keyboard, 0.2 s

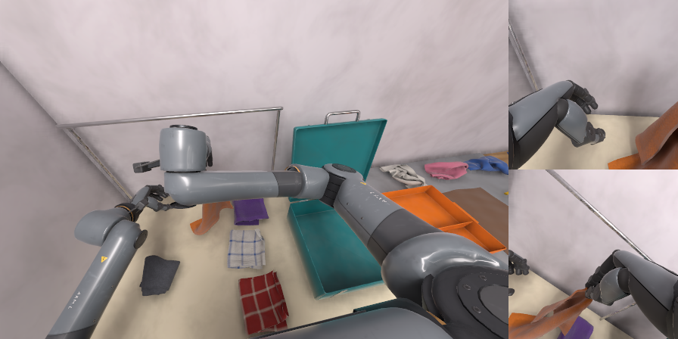R -161 347 364, -3 98 20, -18 -20 96, 0, tips 17 37 124, 24 51 125, 6 51 126, -13 48 121. L -313 510 355, 45 80 40, 52 12 -84, 41, tips 16 -18 124, 26 -76 125, 6 -76 125, -15 -76 121. Base. Head -10 45. Camera 682, 0 71 71, 100 0 0

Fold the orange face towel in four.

R> r5 L> d14 f7 s10 i4 e2 l6 middle 0 -1 0 ring 0 -1 0
